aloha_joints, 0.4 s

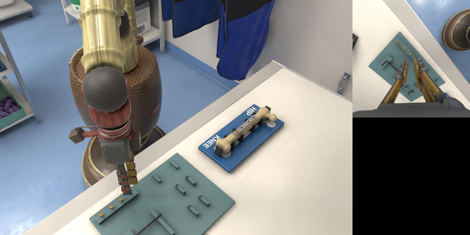R joints 51 24 13 78 1 60 -84, 459 -525 87, 7 -5 -100, -53 85 -8, 17. Torso joints 46. Base. Camera 757 -825 730, -34 61 -72, 88 48 0
[0.896, 0.413, 0.233, 1.355, 0.025, 1.055, -1.466, 0.13, 0.046, 0.000, 0.000, 0.000]

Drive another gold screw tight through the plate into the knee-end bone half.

[0.911, 0.487, 0.217, 1.287, 0.010, 1.136, -1.652, 0.13, 0.046, 0.000, 0.000, 0.000]
